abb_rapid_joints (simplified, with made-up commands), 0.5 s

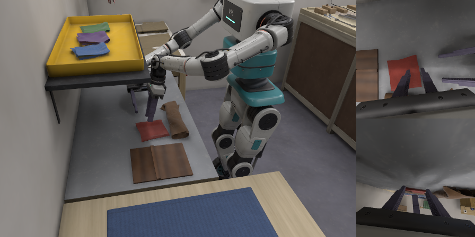R joints 49 12 -54 38 -67 67 -99, 549 15 27, -4 88 -47, -100 -5 0, 70. L joints 76 23 -98 85 63 -74 72, 539 113 46, 24 8 -97, 7 -100 -7, 35. Torso joints 402. Base. Camera 657 1172 756, -19 -80 -56, -97 22 1
T_ROB_R: MoveAbsJ [48.9,12.3,-53.9,37.6,-67.2,67.4,-98.8], v10, fine, tool0;
T_ROB_R: g_MoveTo 69.7;
T_ROB_L: MoveAbsJ [76.3,23.0,-98.2,85.0,63.2,-74.5,72.1], v10, fine, tool0;
T_ROB_L: g_MoveTo 35.4;
Set_torso [402.2];
Set_base [0.0,0.0,0.0];

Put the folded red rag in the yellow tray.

T_ROB_R: MoveAbsJ [49.0,10.9,-54.1,36.8,-67.4,66.6,-98.8], v30, fine, tool0;
T_ROB_L: MoveAbsJ [74.4,21.9,-98.7,83.0,61.7,-73.1,72.7], v40, fine, tool0;
